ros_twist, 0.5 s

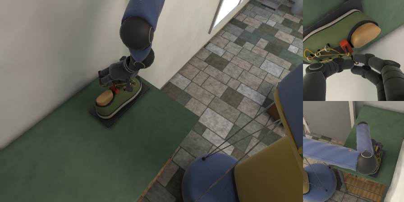R 745 -281 154, 52 -23 -82, 82 39 41, 0, tips 0 -10 158, 15 8 160, -15 4 159. Base. Camera 585 218 792, -2 -54 -84, -100 -4 5

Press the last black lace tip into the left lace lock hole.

twist: {linear: {x: 0.001, y: 0.000, z: -0.008}, angular: {x: 0.00, y: 0.00, z: 0.00}}
gripper: {position: 0.000}
thumb: {thumb_x: 0.000, thumb_y: 0.000, thumb_z: 0.000}
index: {index_x: 0.000, index_y: 0.000, index_z: 0.000}
middle: {middle_x: 0.000, middle_y: 0.000, middle_z: 0.000}
cmd_vel: {linear: {x: 0.000, y: 0.000}, angular: {z: 0.000}}
